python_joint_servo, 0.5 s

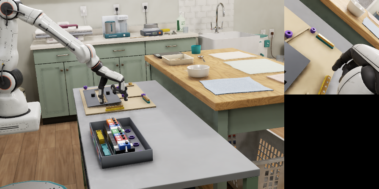R joints 14 4 126 31 21 -55, 580 -67 69, -1 0 -100, 100 7 -1, 73, tips 21 2 177, 21 130 178, 9 62 105, -14 57 93, -31 55 85. Torso joints 405. Base. Camera 339 -1883 605, 20 94 -27, 97 -23 -5
arm.servo_j([0.248, 0.070, 2.202, 0.548, 0.369, -0.966])
arm.gripper.move(0.073)
arm.move_thumb(0.021, 0.002, 0.177)
arm.move_index(0.021, 0.130, 0.178)
arm.move_middle(0.009, 0.062, 0.105)
arm.move_ring(-0.014, 0.057, 0.093)
arm.move_little(-0.031, 0.055, 0.085)
torso.move(0.405)
base.move(0.000, 0.000, 0.000)

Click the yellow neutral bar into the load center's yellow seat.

arm.servo_j([0.252, 0.083, 2.214, 0.620, 0.341, -1.024])
arm.gripper.move(0.072)
arm.move_thumb(0.021, 0.003, 0.177)
arm.move_index(0.021, 0.131, 0.178)
arm.move_little(-0.030, 0.055, 0.085)
